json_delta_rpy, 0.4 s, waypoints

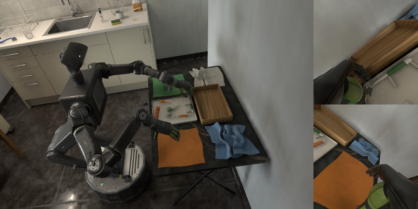R 495 -287 125, 0 0 -100, 100 0 0, 96, tips 15 -12 123, 21 106 124, 4 106 125, -13 107 122, -28 104 102. L 649 134 34, 21 1 -98, -98 -6 -21, 20, tips 15 -30 124, 23 -64 126, 6 -64 126, -10 -40 66, -21 -39 60. Base. Camera 576 -1039 1029, -10 74 -66, 99 0 -15

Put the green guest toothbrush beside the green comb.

{"right": {"position": {"x": 0.1, "y": -0.2, "z": -0.1}}, "left": {"position": {"x": -0.3, "y": 0.1, "z": -8.8}, "grip": 0.21, "thumb": {"thumb_x": 0.3, "thumb_y": 0.1, "thumb_z": 0.0}, "index": {"index_x": 0.0, "index_y": -0.2, "index_z": 0.1}, "middle": {"middle_x": 0.0, "middle_y": -0.2, "middle_z": 0.1}, "ring": {"ring_x": -0.1, "ring_y": -0.1, "ring_z": -0.2}, "little": {"little_x": 0.1, "little_y": 0.0, "little_z": 0.1}}}
